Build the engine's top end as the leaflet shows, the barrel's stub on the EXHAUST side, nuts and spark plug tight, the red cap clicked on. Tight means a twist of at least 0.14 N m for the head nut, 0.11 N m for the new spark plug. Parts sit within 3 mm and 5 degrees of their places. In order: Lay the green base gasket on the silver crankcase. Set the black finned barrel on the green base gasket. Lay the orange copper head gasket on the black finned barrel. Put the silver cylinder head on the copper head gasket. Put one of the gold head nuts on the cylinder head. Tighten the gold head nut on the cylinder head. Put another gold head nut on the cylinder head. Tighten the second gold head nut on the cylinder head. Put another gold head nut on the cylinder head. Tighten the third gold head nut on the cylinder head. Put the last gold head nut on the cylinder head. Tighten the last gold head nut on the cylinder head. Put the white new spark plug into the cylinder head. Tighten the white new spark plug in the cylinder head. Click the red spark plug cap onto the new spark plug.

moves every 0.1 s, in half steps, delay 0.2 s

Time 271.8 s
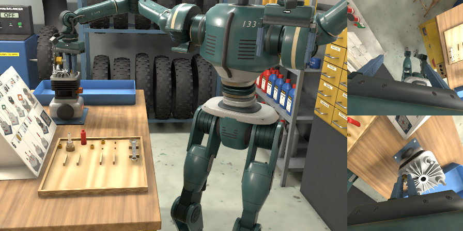C521 R395600626500600501408499540012e460530658 L571548478500600500413500550110e643493499

R500500500500424500500
R500498500498398499500
R500498500498386499500e500510503
R498500499498384499500
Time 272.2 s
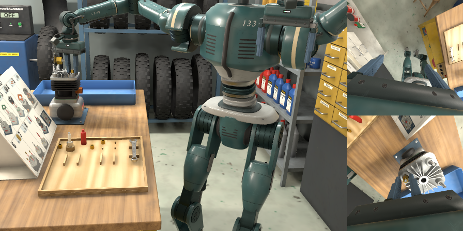C521 R395600625500600501401500515022e460530658 L571548478500600500413500550110e643493499

R500500500500382500500
R500500500499382502500e504508505
R500500500497384500500
R500500500498384499500
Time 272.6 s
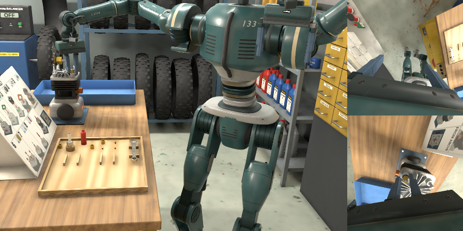C521 R395600625501600502418502443022e460532658 L571548478500600501413500550110e643493499

R500500500500384500500e499510502
R498500499500384500500
R500500500500382500500
R500500500498384499500e499510502
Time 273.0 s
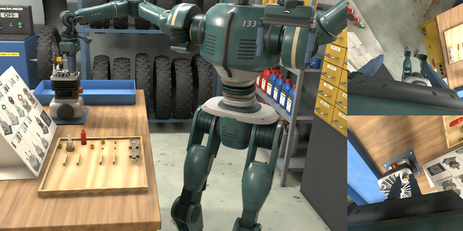C521 R395600625500600501502501400022e460533659 L571548478500600500413500550110e643493499

R500500500498384499500
R500500500500382500500
R500500500500384500500e503504502
R500500500498384499500
